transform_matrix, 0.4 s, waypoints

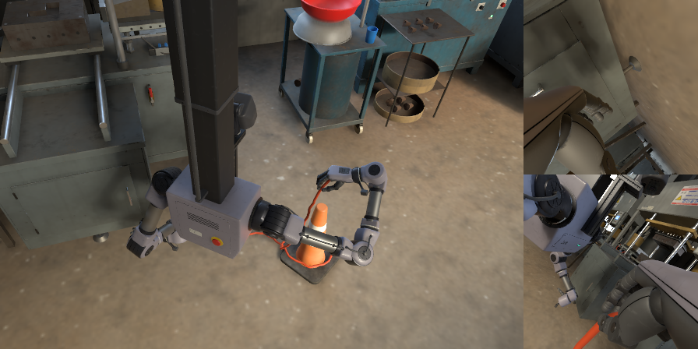R 329 -315 777, -11 46 -88, -16 86 48, 4, tips 20 42 121, 22 62 126, 5 61 125, -11 37 59, -27 36 55. L 33 486 257, -82 55 -15, -57 -80 19, 96, tips 15 12 123, 26 -105 124, 5 -106 125, -16 -106 122, -40 -102 103. Base. Camera -795 -486 2003, 64 25 -72, 40 -91 4
right matrix: -0.980 -0.162 -0.112 0.329 -0.196 0.864 0.464 -0.315 0.021 0.477 -0.879 0.777; gripper: 0.004; thumb: 0.020 0.042 0.121; index: 0.022 0.062 0.126; middle: 0.005 0.061 0.125; ring: -0.011 0.037 0.059; little: -0.027 0.036 0.055
left matrix: 0.014 -0.574 -0.819 0.033 -0.241 -0.797 0.554 0.486 -0.971 0.189 -0.149 0.257; gripper: 0.096; thumb: 0.015 0.012 0.123; index: 0.026 -0.105 0.124; middle: 0.005 -0.106 0.125; ring: -0.016 -0.106 0.122; little: -0.040 -0.102 0.103
base: 0.000 0.000 0.000

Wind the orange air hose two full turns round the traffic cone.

right matrix: -0.998 -0.052 -0.032 0.366 -0.059 0.949 0.309 -0.381 0.014 0.310 -0.951 0.736; gripper: 0.000; thumb: 0.021 0.049 0.119; index: 0.021 0.059 0.125; middle: 0.005 0.049 0.119; little: -0.026 0.037 0.055
left matrix: 0.014 -0.574 -0.819 0.033 -0.240 -0.797 0.555 0.486 -0.971 0.189 -0.149 0.257
